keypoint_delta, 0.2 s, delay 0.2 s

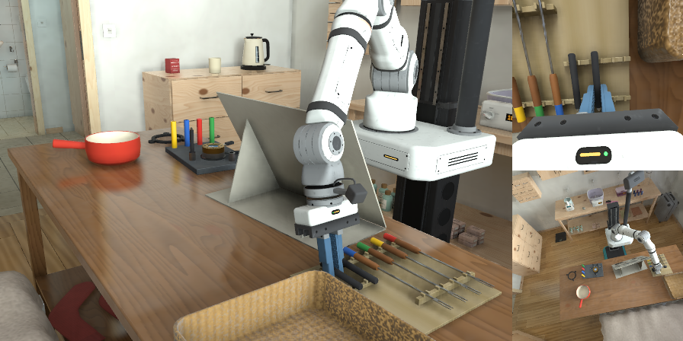R 141 428 752, 14 97 -20, -82 0 -57, 11. Base. Camera 449, 0 31 95, 100 -1 0

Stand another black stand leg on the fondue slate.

R487454506496498487512499503 B500500500
